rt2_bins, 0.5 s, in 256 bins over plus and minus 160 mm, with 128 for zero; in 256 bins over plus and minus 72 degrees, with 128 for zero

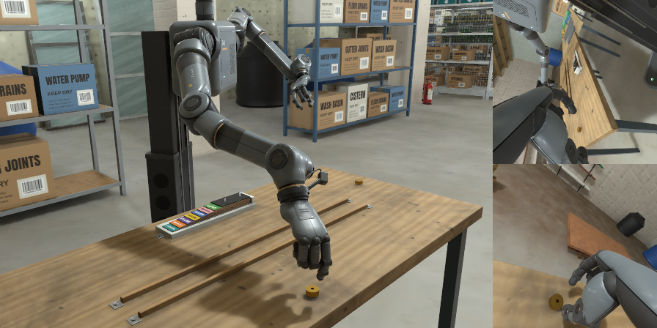R 481 -758 66, -3 -1 -100, 51 -86 0, 19, tips 17 22 123, 26 71 125, 6 44 75, -13 40 66. L 385 300 218, 47 -26 -84, 35 93 -9, 36, tips 17 -10 113, 27 -82 114, 6 -44 74, -13 -40 66. Base. Camera 531 -1569 525, -21 94 -28, 98 21 -2

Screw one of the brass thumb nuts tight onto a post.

0 129 126 118 129 127 127 205 128 128 128 128 128 128 128 128 128 128 128 128 128 128 128 128 128 128 157 128 128 128 128 128 128 128 128 128 128 128 128 128 128 128
